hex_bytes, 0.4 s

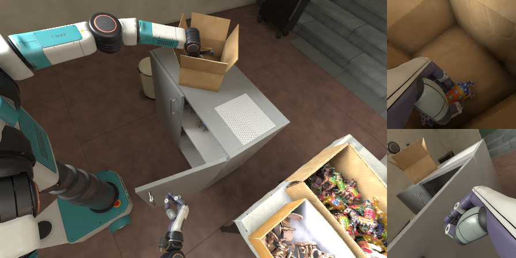R -17 747 106, -55 34 76, 81 0 59, 0, tips 14 43 120, 21 54 121, 4 51 123, -13 51 119, -28 54 107. L 94 654 710, 10 95 -31, -17 -29 -94, 19, tips 16 -27 122, 21 -62 122, 4 -60 123, -13 -60 119, -27 -56 107. Camera 1059, 9 87 49, 99 -11 0

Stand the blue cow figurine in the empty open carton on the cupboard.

800800800800800800FFF8008008008008008008008008008008008008008008007FC7FC802800800800C5D7EF90B85A8097688277FC7AB8207FE7D88097FF7EC7FE
